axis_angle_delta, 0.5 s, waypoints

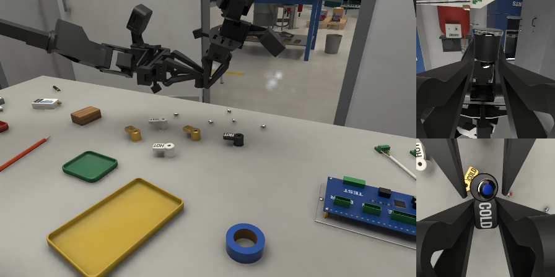R 486 -125 124, -2 31 -95, 98 18 4, 16. L 481 -99 147, 19 -98 -10, 98 19 3, 24. Camera -77 -329 331, 81 30 -50, 34 -94 0

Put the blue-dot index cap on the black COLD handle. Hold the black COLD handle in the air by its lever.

right rotation: 0.43 0.84 -0.34 0.1; gripper: 0.6
left position: -0.2 0.5 -0.2; rotation: 0.18 0.93 -0.32 0.4; gripper: 4.4
